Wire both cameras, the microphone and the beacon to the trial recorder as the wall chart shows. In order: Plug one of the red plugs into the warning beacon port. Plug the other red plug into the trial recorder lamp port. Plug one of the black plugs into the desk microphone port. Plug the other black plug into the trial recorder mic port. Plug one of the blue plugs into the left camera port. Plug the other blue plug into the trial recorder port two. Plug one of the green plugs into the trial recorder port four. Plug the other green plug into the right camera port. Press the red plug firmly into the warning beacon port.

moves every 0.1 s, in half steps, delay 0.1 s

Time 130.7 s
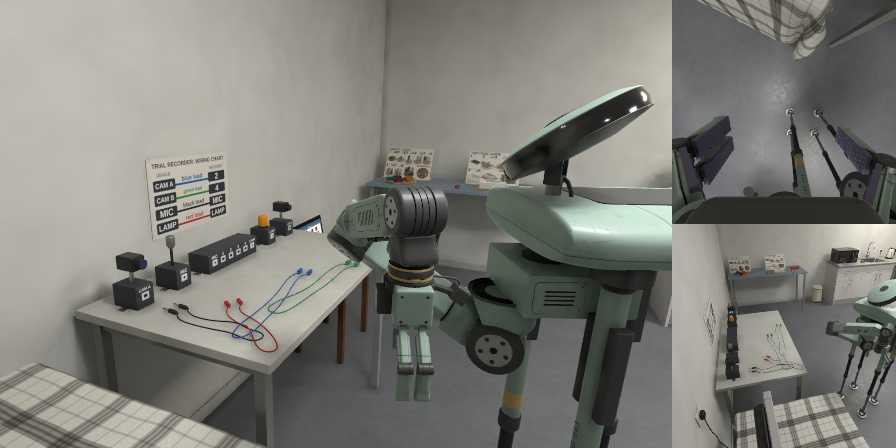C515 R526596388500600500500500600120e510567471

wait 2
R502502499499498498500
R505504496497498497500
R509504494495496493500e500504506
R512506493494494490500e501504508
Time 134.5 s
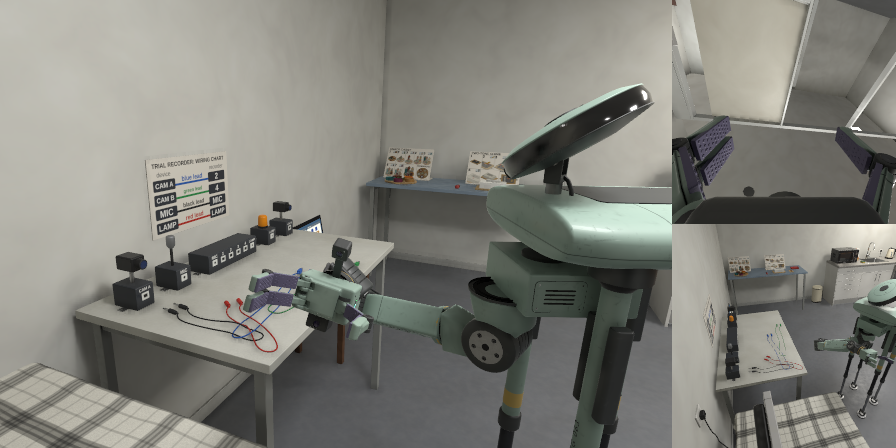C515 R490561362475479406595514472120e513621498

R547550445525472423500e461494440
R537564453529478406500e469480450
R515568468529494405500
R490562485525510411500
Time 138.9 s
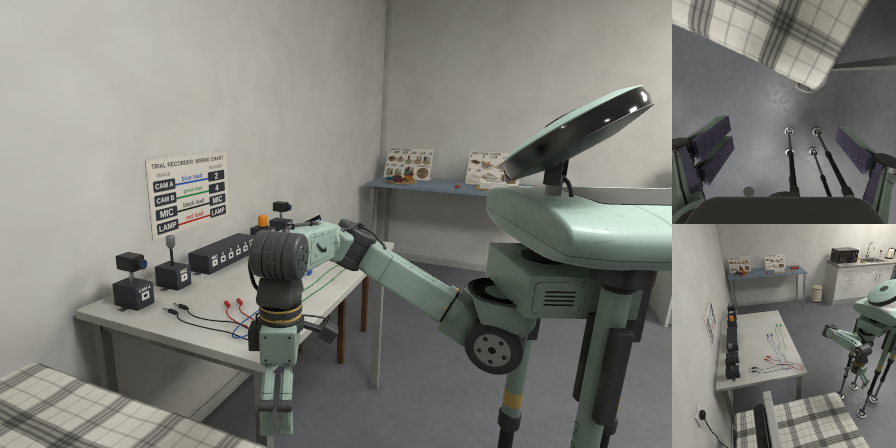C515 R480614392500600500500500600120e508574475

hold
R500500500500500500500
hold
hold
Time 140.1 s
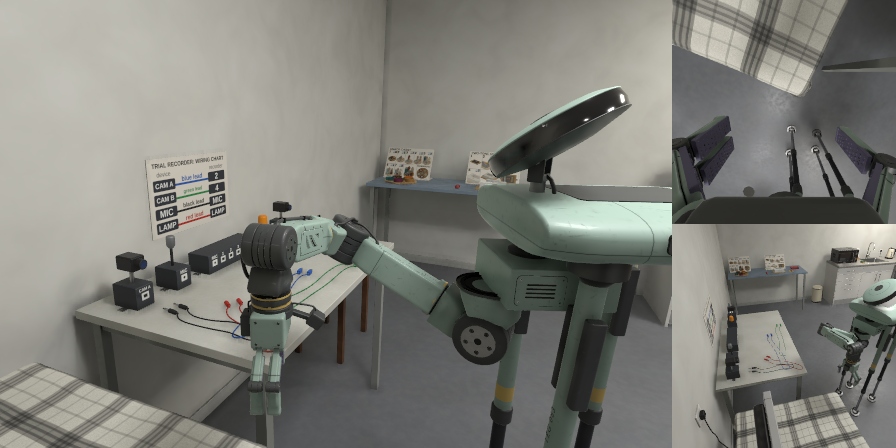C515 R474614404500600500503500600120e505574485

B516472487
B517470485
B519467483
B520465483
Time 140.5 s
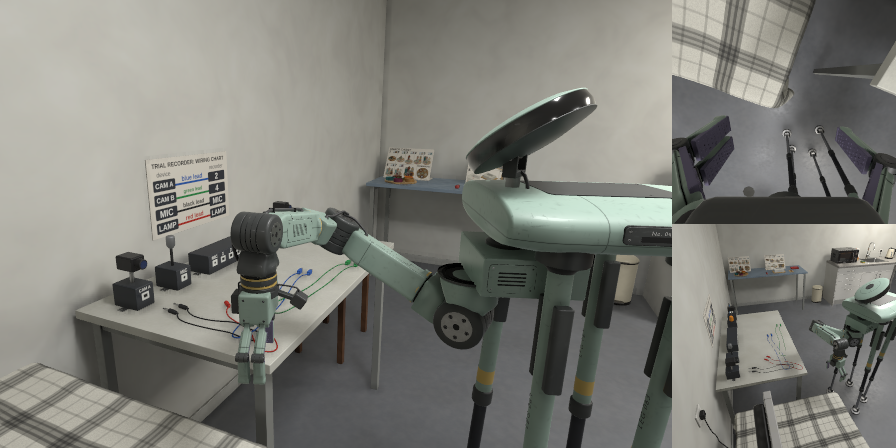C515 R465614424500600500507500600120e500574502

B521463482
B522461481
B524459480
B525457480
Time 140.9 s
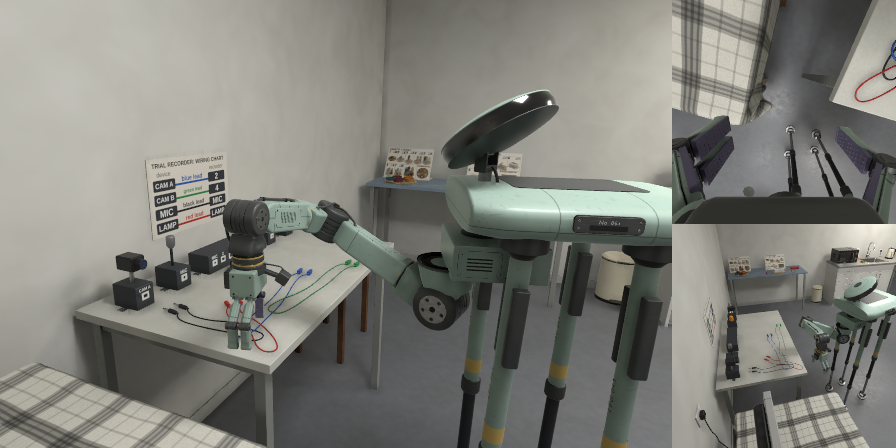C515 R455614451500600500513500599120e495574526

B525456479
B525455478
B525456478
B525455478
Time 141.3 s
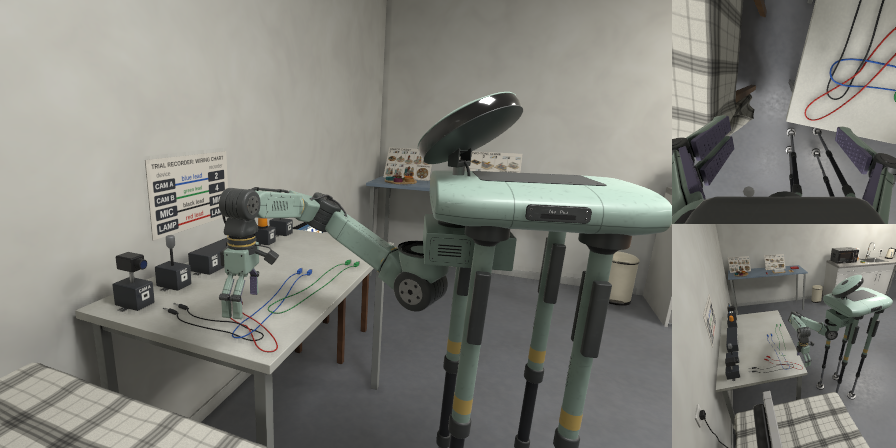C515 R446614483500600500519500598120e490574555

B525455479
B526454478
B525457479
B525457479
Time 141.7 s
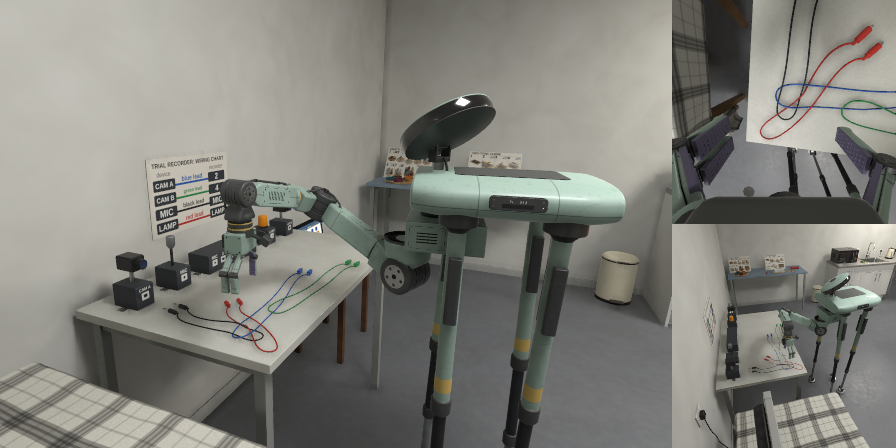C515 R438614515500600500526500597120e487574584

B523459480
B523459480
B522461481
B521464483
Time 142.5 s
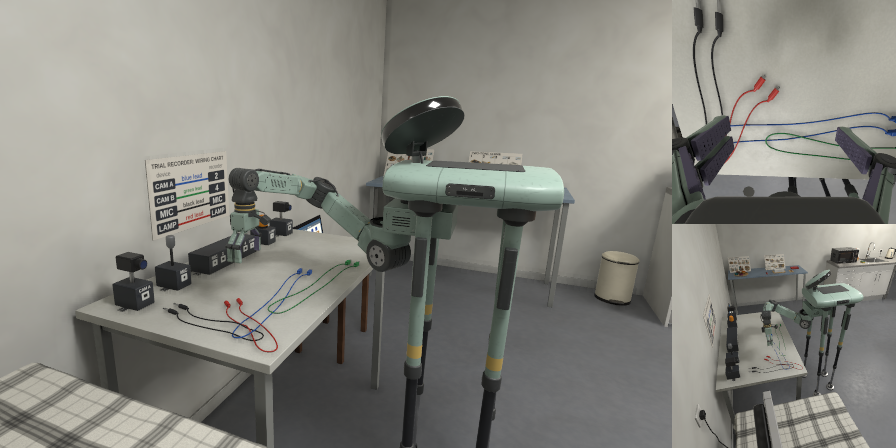C515 R430614570500600500536500593120e486574635

B513477489
B511480491
B510483492
B508487493
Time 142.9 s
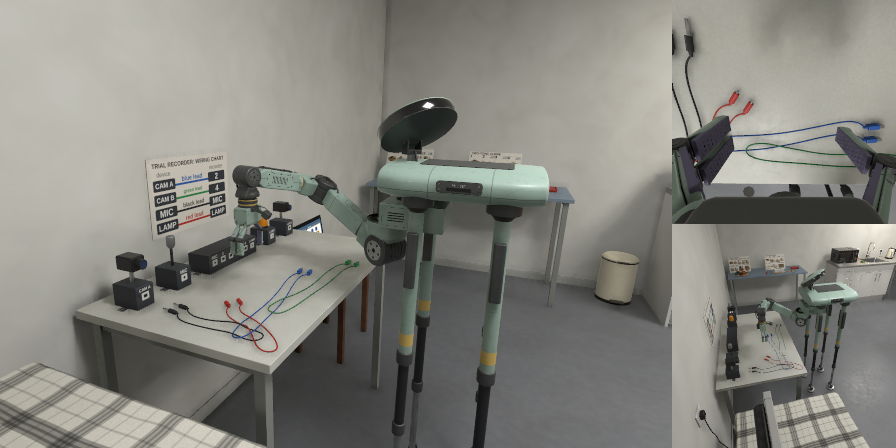C515 R429614586500600500539500592120e487574650

B506491495
B503495497
hold
hold
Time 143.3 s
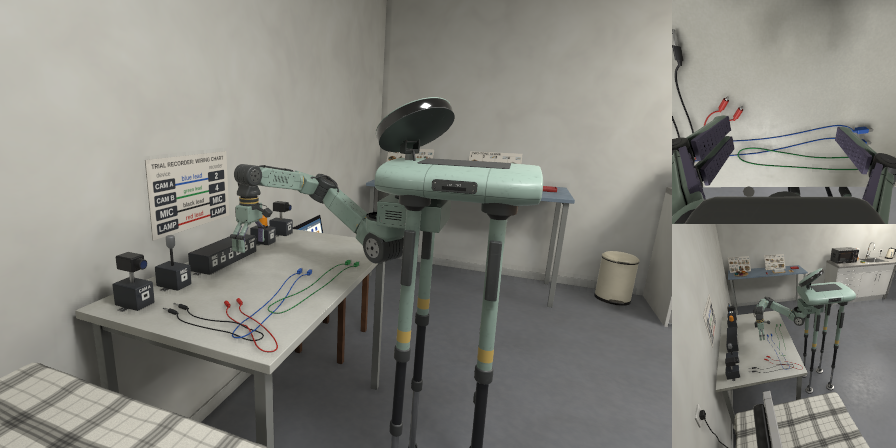C515 R428614593500600500541500591120e488574657

hold
hold
hold
R497514475500514500485
R494530447500530500460
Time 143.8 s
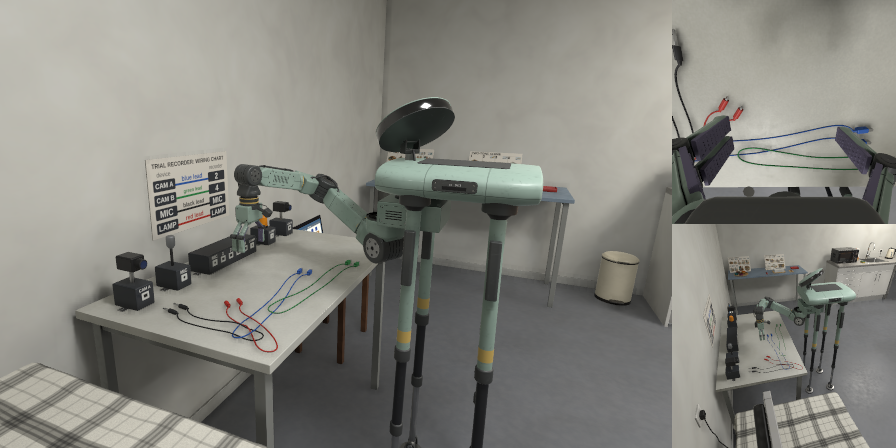C515 R428614593500600500541500591120e488574657

R490544422500542500500e457510461
R488550410500550500460e445522453
R488554406500554500460
R489554408498552501460e450518445
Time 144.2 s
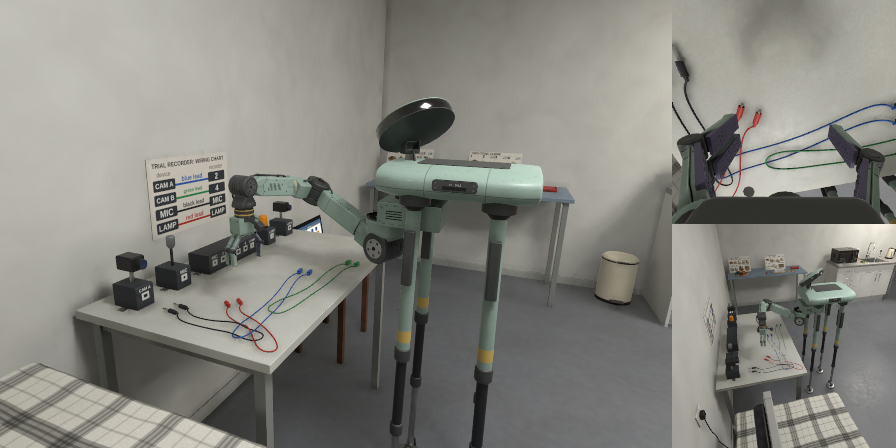C515 R426623578500600500565499576102e479576649

R493550434499536503460e464524463
R497544465498520501466e480520482
R497526488498508501500e491512495
R499510496
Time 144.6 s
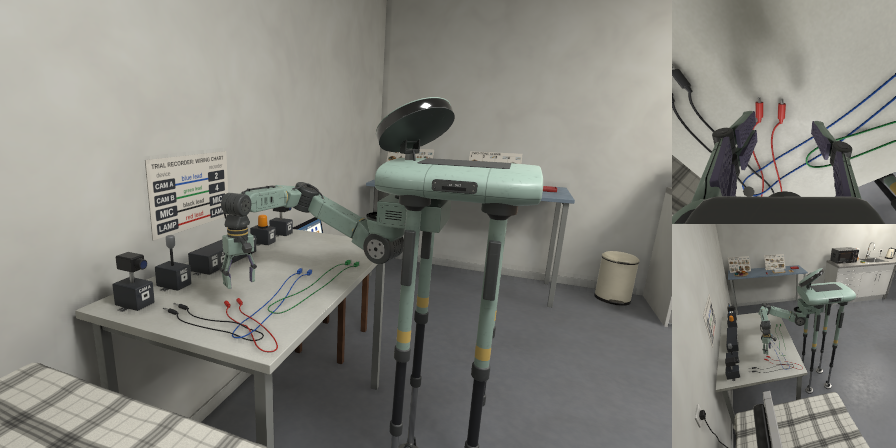C515 R425634563500600500584500554066e471580640

hold
hold
R501518497500502500477
R504538494500504500500
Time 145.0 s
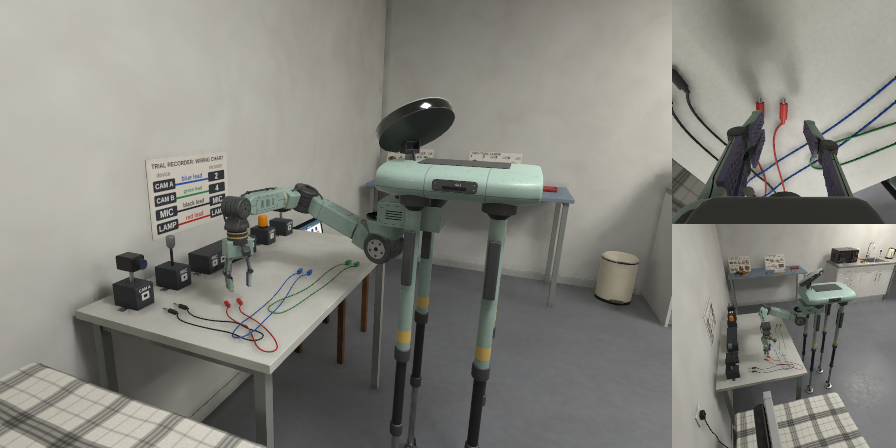C515 R425635562500600500584500554050e471581640

R503548492500504500500
R502546495500504500500
R501538497
R499528498e498506501
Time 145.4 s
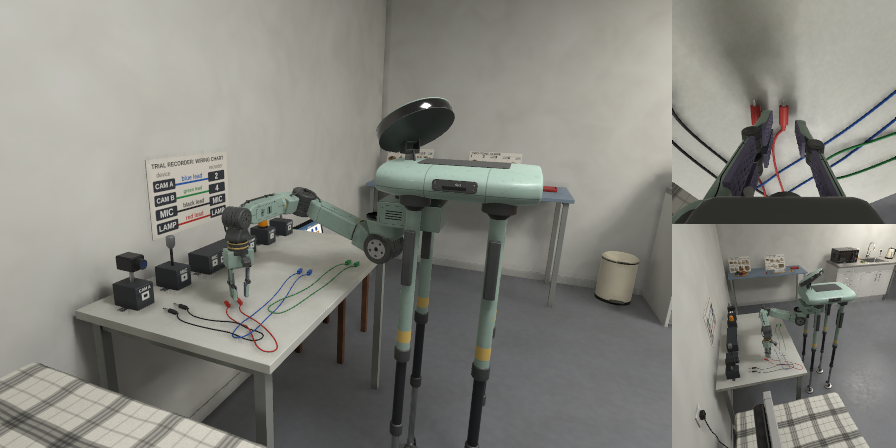C515 R425644561500600500586500551027e469585640

R500516500
R500504500
hold
R500500500500500500485
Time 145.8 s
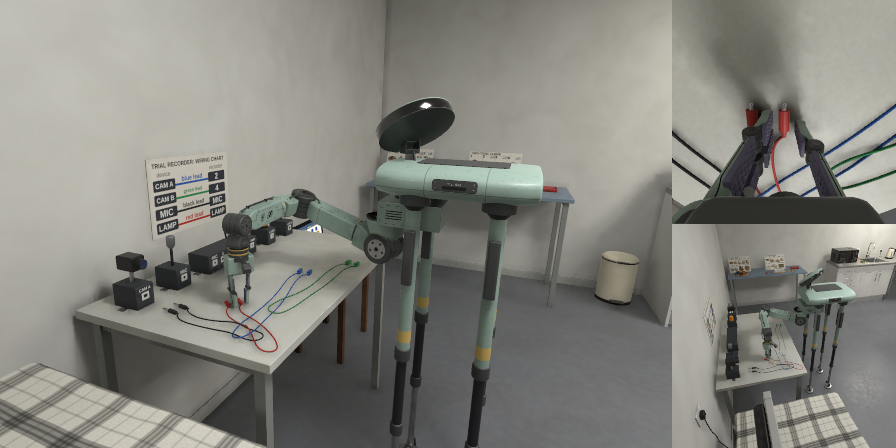C515 R425648561500600500586500551027e469586640

R500500500
hold
hold
hold
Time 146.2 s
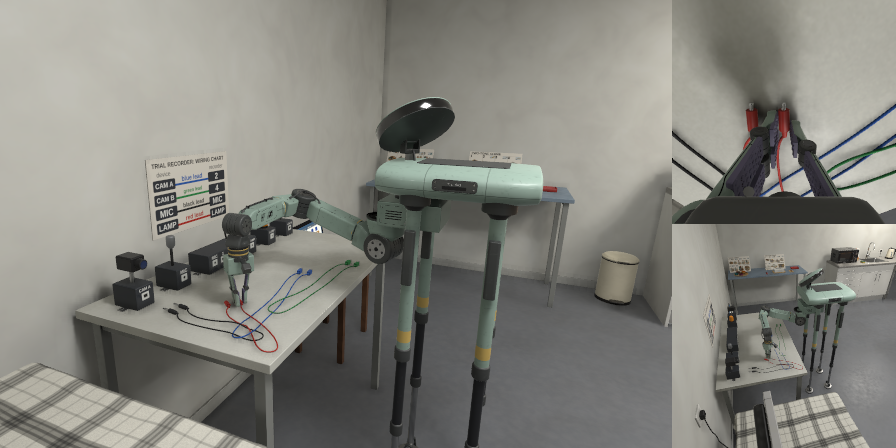C515 R425648561500600500586500551014e469586640

R500502500
R500506500
hold
R498506501
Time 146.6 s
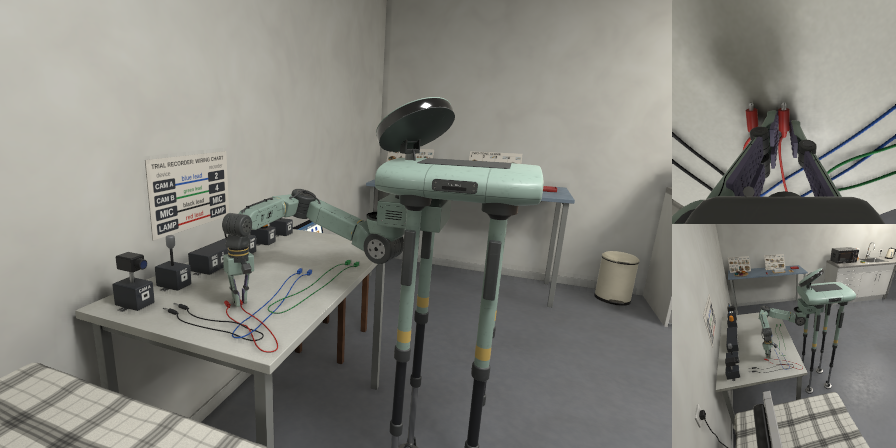C515 R425648561500600500586500551014e469586640

R498504501500500500493
R498504501500500500493
R500504500500500500493
hold
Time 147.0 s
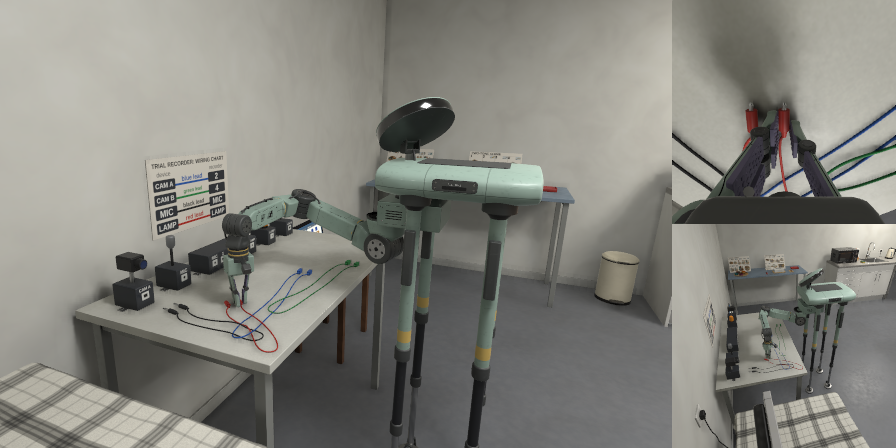C515 R425648561500600500586500551013e468586640

hold
hold
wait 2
R500476506
R501450519500498500500
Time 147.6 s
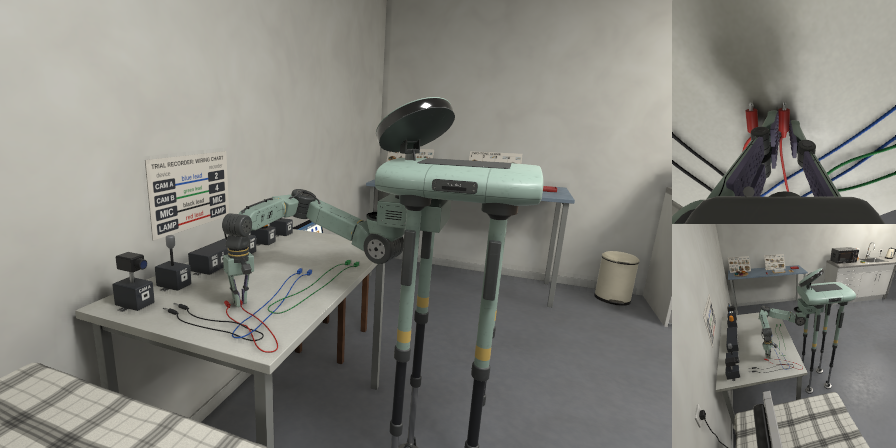C515 R425648561500600500586500551013e468586640

R507448555500494500500
R513466592500490500500e553486567
R515484613500486500500
R517490618501486497500
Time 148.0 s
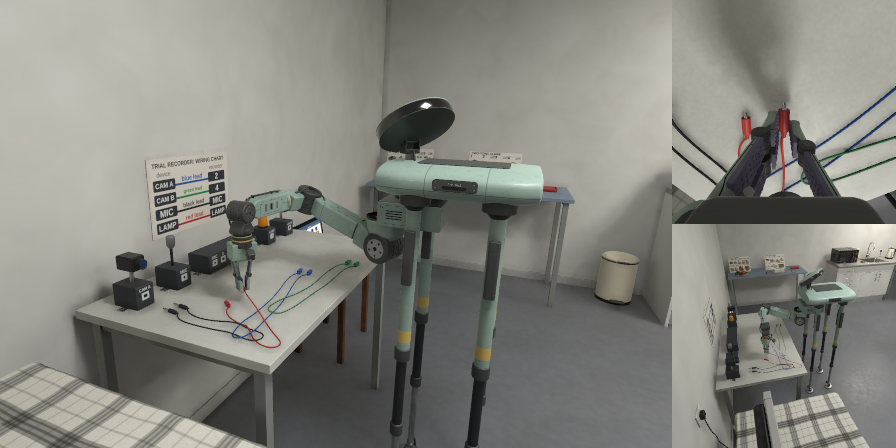C515 R427639572499600500584501554013e475583649

R518496620501486497500e568512572
R516498621502486499500e572512568
R514498617502486499500e571514560
R515498619502486499500e571516554
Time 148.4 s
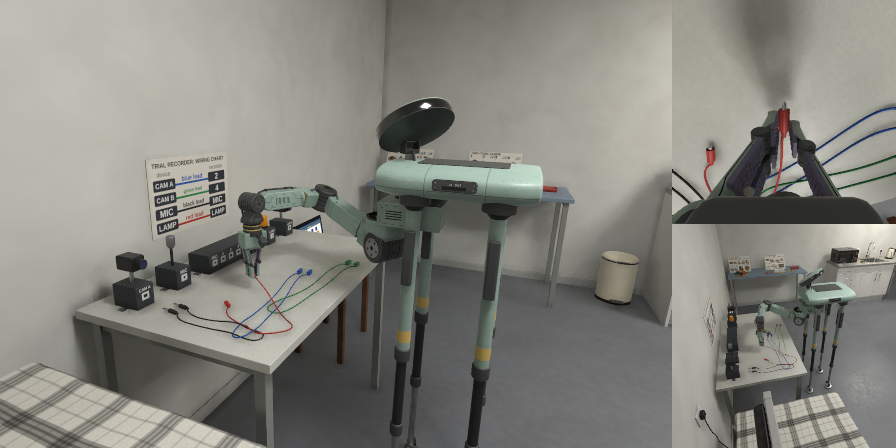C515 R430638598499600500577501563013e491585665

R515498619500486500500e571520549
R516496621500486500500e571518543
R518498620502488499500e568514535
R517498618502488499500e563514529
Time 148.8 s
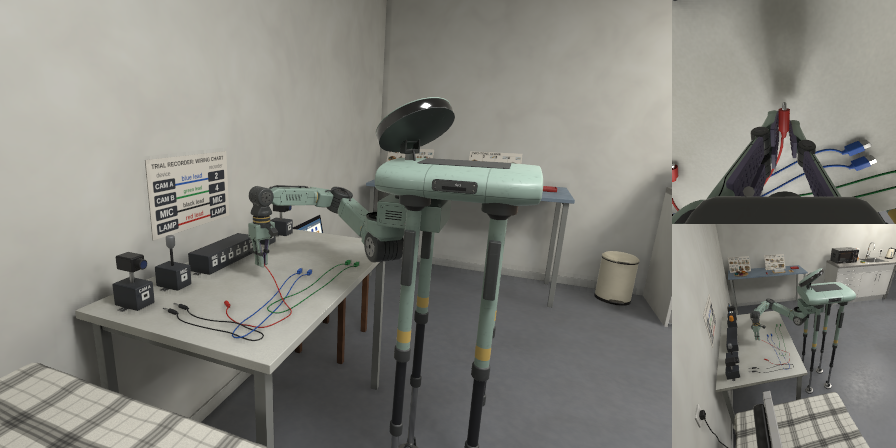C515 R434637624499600499570501571013e507590676

R514496617502486499500e559512524
R515496619502486499500e553514520
R515496619502486499500e552508516
R516498621502486499500e550484508
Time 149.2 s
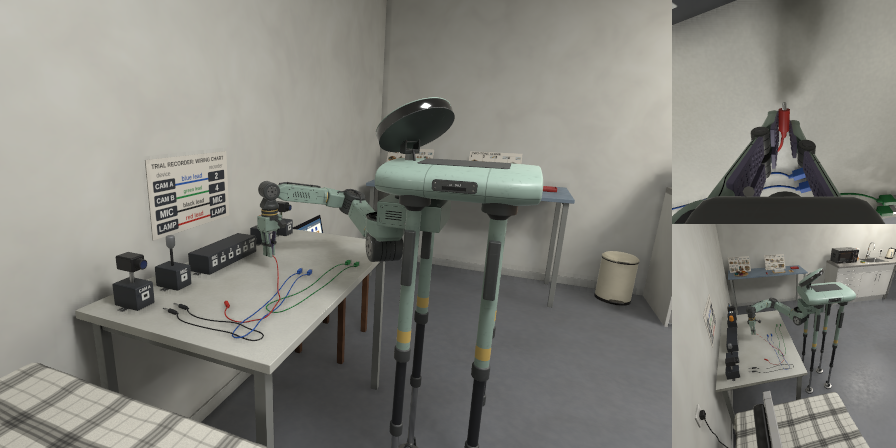C515 R437636650500600499563501578013e520593682

R518498620502486499500e547480505
R517496618501486502500e535496506
R514496617501486502500e524506506
R516498621502486499500e512506504
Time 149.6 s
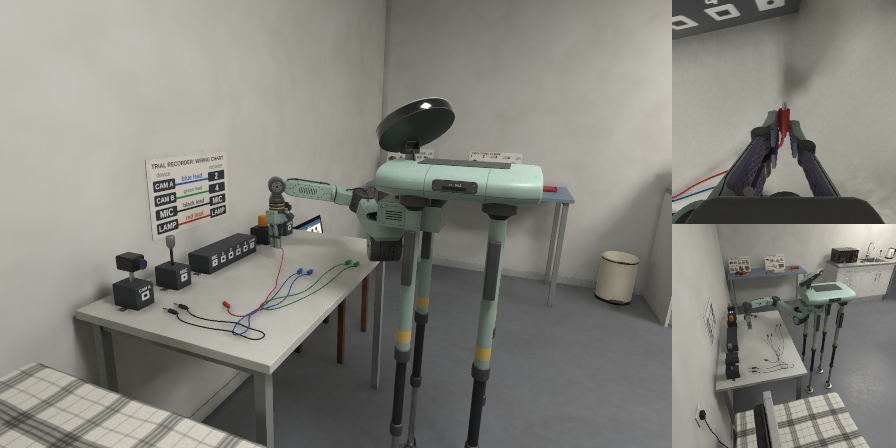C515 R441636676500600499554501584013e529591684

R514498617502486499500e507506501
R514498617503486501500e496504501
R510502617503486501500e485506500
R504508606502488499500e473506496
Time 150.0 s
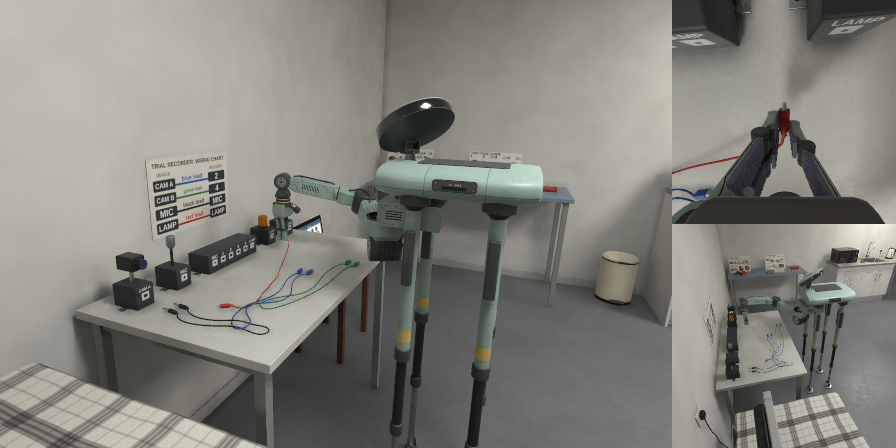C515 R444635702500600499545501589013e531593684

R490522577502492499500
R478530541
R479522517
hold
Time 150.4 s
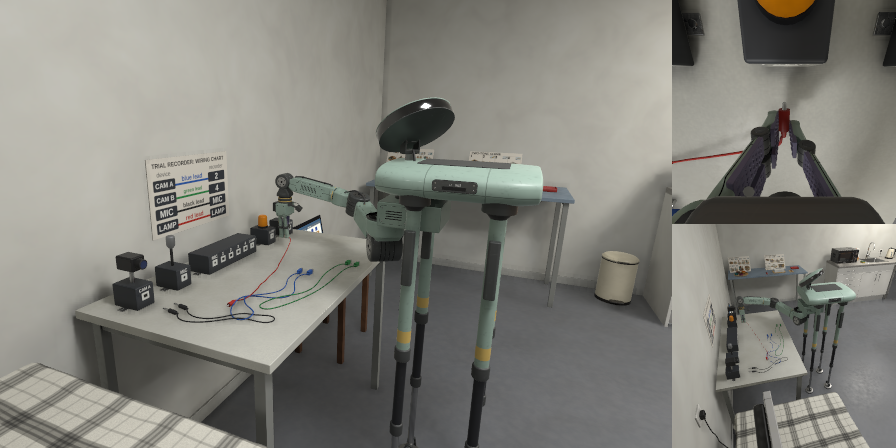C515 R443639719500600499540501592013e524595683

R497500499503500501500
hold
R500500500
R498500501
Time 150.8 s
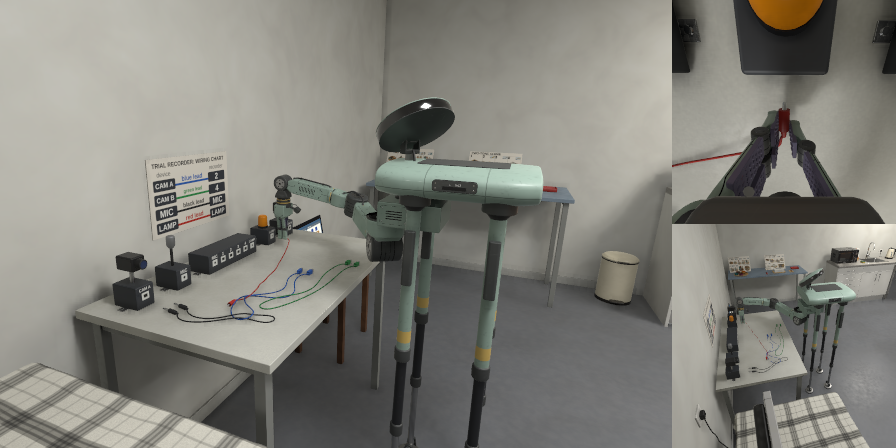C515 R442640719500600500539500592013e523596683

R483500507
R468500513
R468502513
R474500510
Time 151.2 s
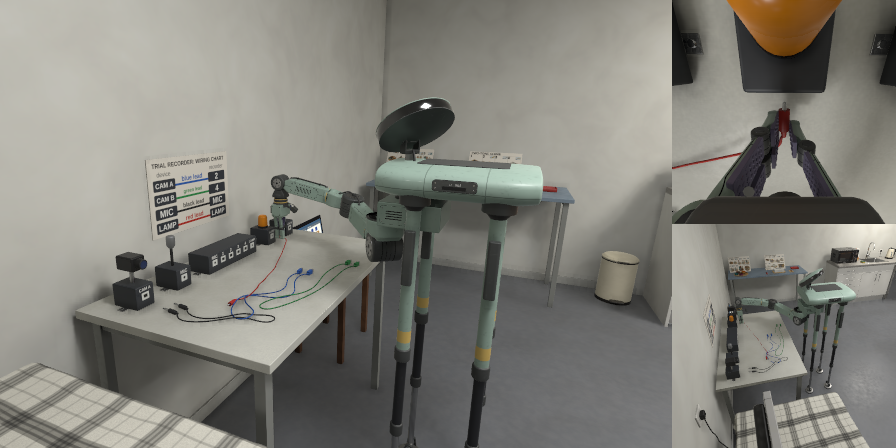C515 R437640721500600499540501592013e518596682

R481500507
R485500506
R487500505
R485500506501500504500
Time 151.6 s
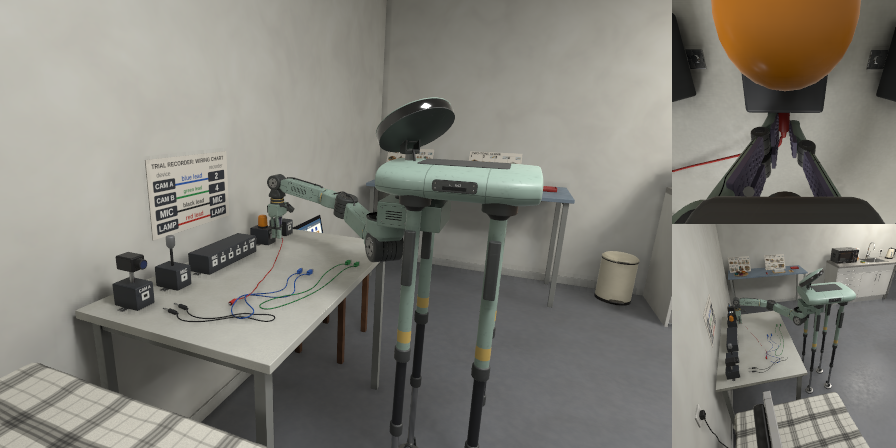C515 R434640723500600500540500592013e512596680

R483500507
R481500507
R483500507
hold
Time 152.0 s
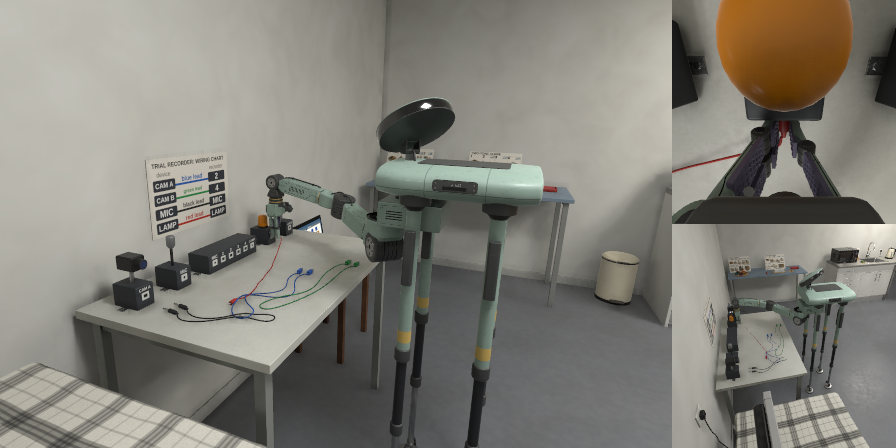C515 R433640723500600499540501592013e509596679

hold
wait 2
R493500503
R496500501
R500500500501500502500
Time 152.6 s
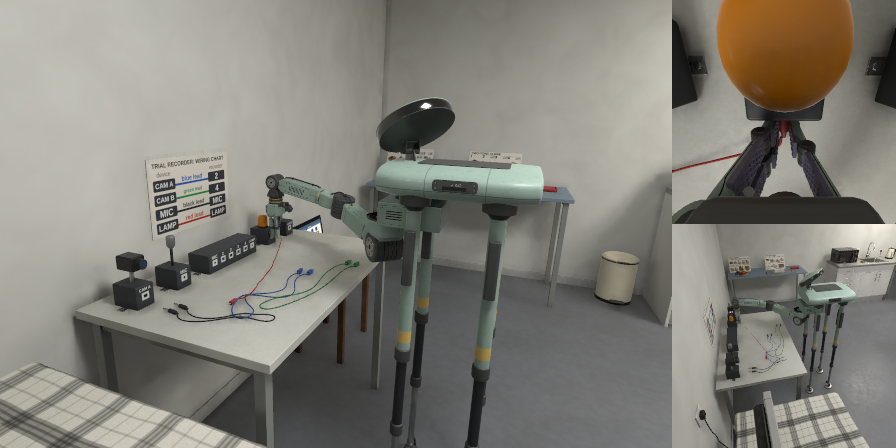C515 R433640723500600500539500592013e509596679

R502500499
R504500499
hold
hold
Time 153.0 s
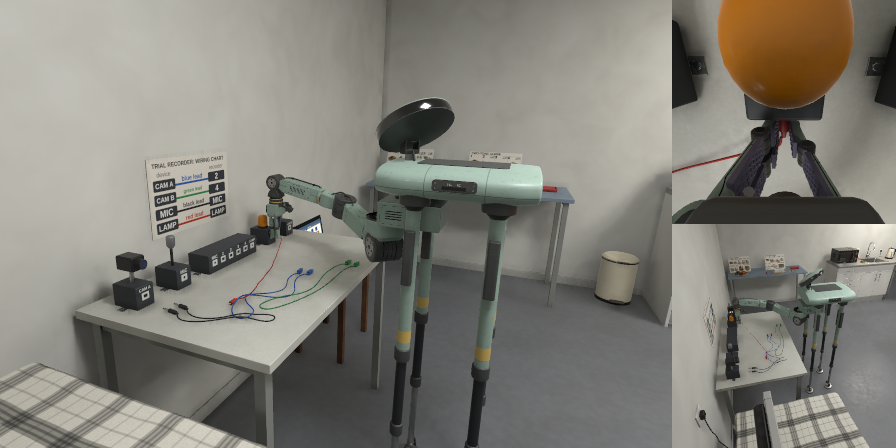C515 R433640723499600500539500592013e510596679

hold
R504500499499500498519
hold
hold
hold
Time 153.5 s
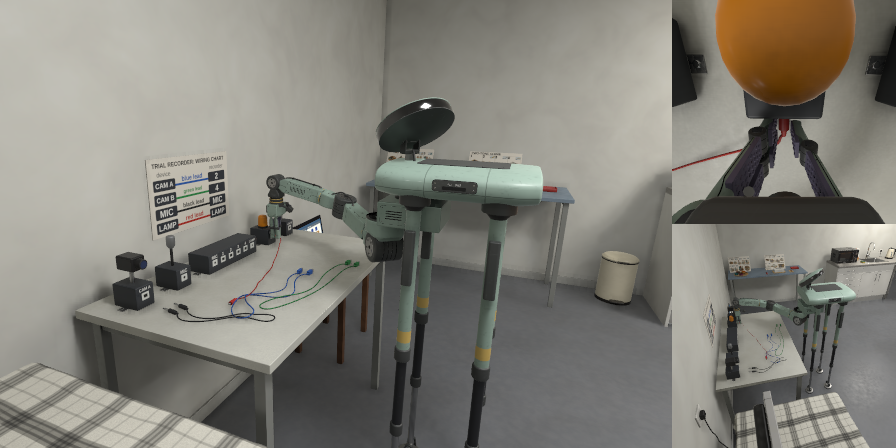C515 R433640723500600500539500592020e510597679

hold
hold
R501496497
R508472493e511482500
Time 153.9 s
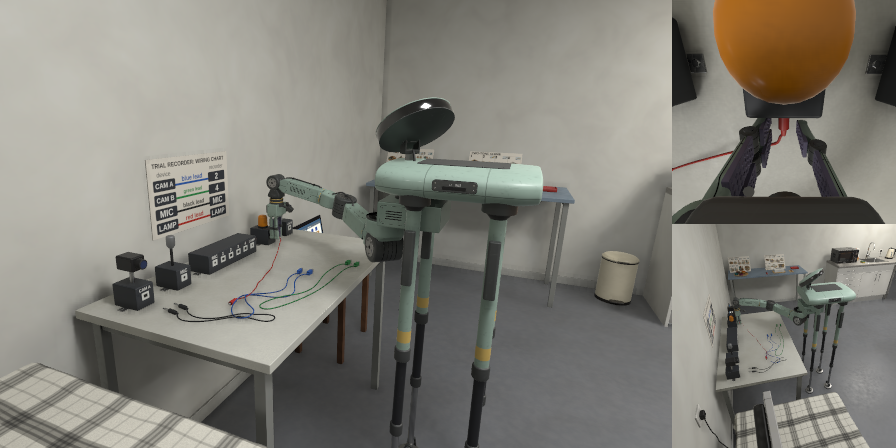C515 R433640723500600500539500592032e510597679

R518448480500496500500e525468503
R518442448500486500500e537466507
R508454413500476500503
R498474391500470500500
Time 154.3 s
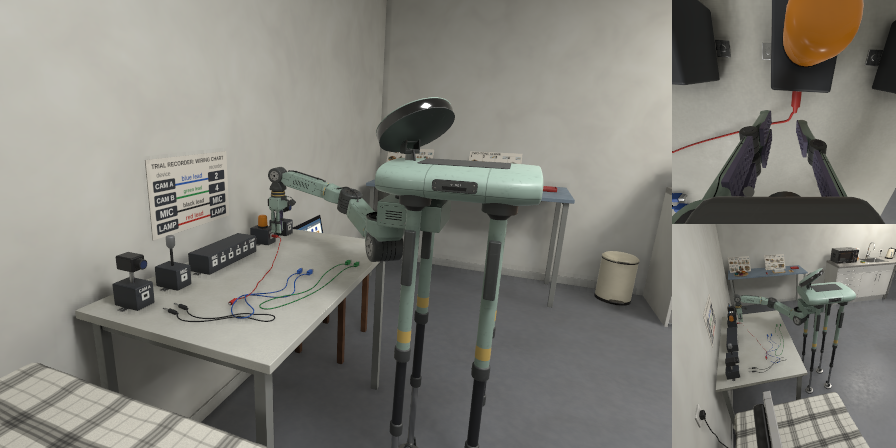C515 R436630715500600500533500595032e516591680

R490492383497466499504e521496504
R486502379497464499500e505500502
R485504377497464499500e500502500
R486504379497464499500e490502497
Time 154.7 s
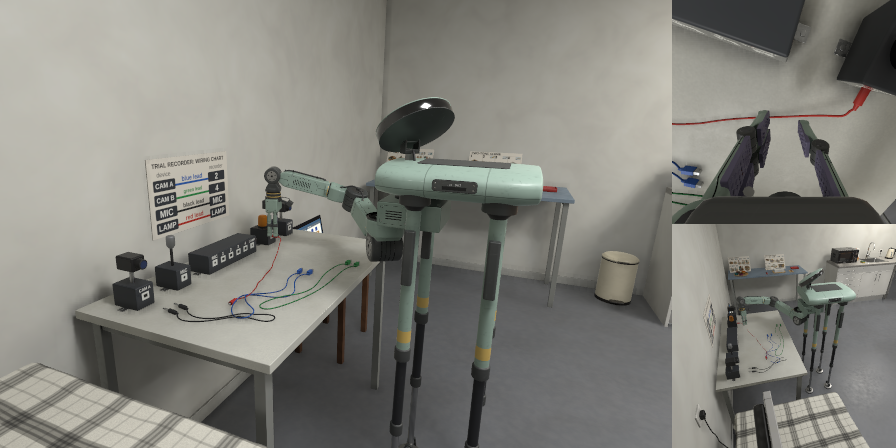C515 R434628689500600501508499600036e521590681

R486502379497464499503e481502495
R485502377498464501500e474502493
R484504379498464501500e466502490
R485504375497462499500e458502487
